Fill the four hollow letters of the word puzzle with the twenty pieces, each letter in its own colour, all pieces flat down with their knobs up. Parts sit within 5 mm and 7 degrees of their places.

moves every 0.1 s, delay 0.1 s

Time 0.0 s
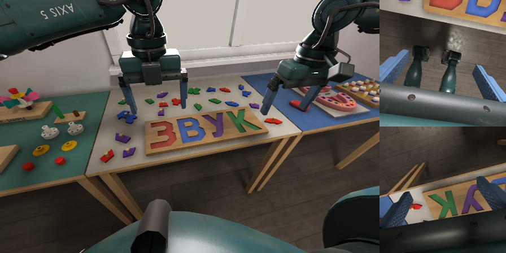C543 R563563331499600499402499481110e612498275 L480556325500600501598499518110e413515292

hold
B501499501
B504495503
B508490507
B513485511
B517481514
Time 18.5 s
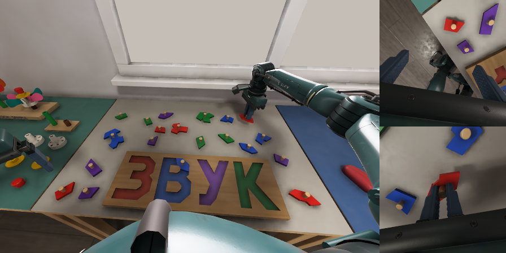C543 R565610381500600500481500598013e592552312 L399583290500600500577500564110e364538224

R448490472
R444495470
R444500470
R444501470
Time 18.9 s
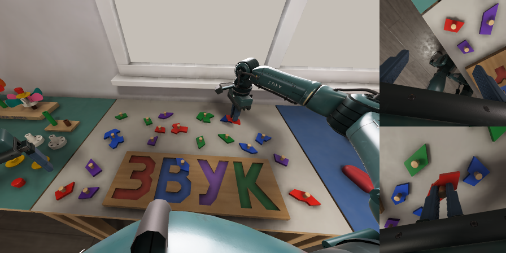C543 R544605370501600501480500598013e591552312 L399583290500600500577500564110e364538224

R443500470
R444500471500499500500
R443500471
R445500471
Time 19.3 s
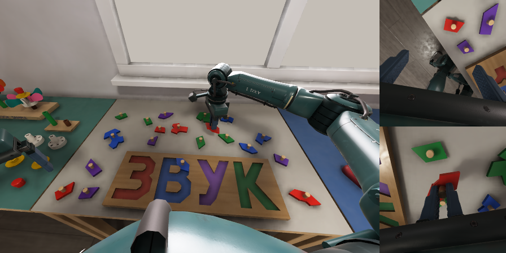C543 R519605357501600500479500598013e582554316 L399583290500600500577500564110e364538224

R444500470
R444500471500499501500
R444500471
R445500471
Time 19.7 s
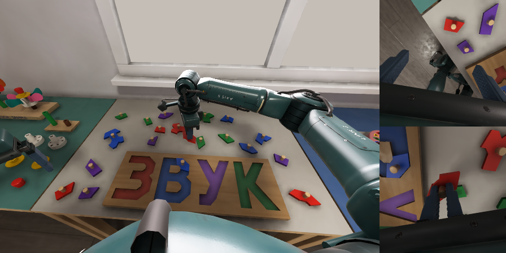C543 R495605344501600500478500598013e566556320 L399583290500600500577500564110e364538224

R445502470
R445504471500499500500
R453507475
R464511481
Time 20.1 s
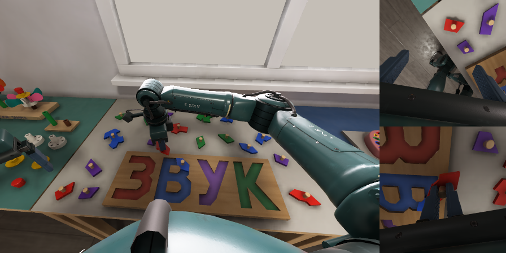C543 R471606332501600500478500597013e545557321 L399583290500600500577500564110e364538224

R477514488
R490514495
R498513499
R500510500
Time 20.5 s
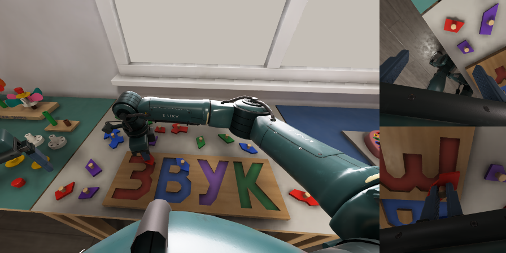C543 R460611326501600500477500597013e535559318 L399583290500600500577500564110e364538224

R500506500
hold
hold
hold
